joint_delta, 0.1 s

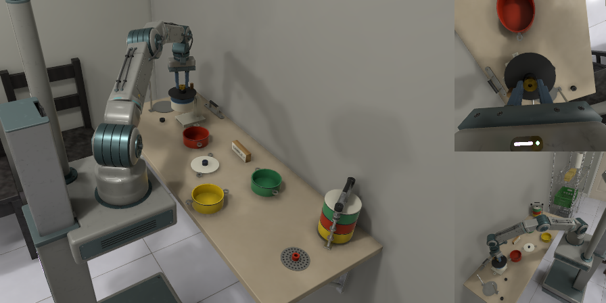R joints -54 61 -15 49 14 72 150, 527 509 188, 0 0 -100, -95 32 0, 29. Torso joints 583. Base. Camera -207 -902 957, 47 67 -58, 83 -55 4

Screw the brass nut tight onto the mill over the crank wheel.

R500501502495493505480512 B500500500
